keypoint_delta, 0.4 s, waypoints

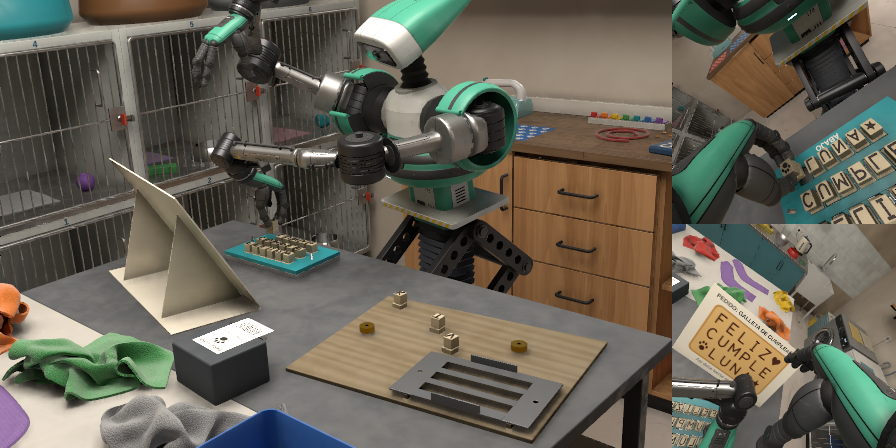R -255 242 1793, 0 100 0, -83 0 -56, 96, tips 15 -12 123, 21 106 124, 4 106 125, -13 107 122, -28 104 102. L -189 591 1833, 0 100 1, -67 1 -75, 15, tips 15 -32 124, 24 -62 125, 7 -62 125, -10 -42 56, -22 -41 52. Base. Camera 667, -2 32 95, 100 6 0

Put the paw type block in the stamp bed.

R500500500 L499507498510500517490500494t502484495i499507498m499509496r500500500l501501501
